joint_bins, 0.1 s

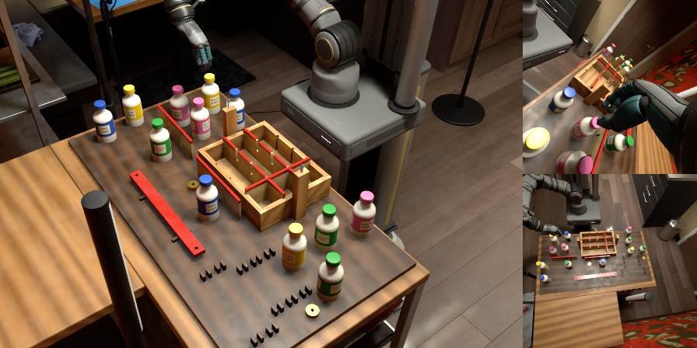R joints -93 -59 -88 86 -20 92 -84, 403 -137 215, -2 4 -100, 6 100 4, 17, tips 13 25 105, 20 54 105, 5 54 105. Torso joints 523. Base. Camera 992 948 977, -43 -59 -68, -81 58 0

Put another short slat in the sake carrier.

128 128 128 128 128 128 128 53 128 128 128 128 128 128 128 128 128 128 128 120 128
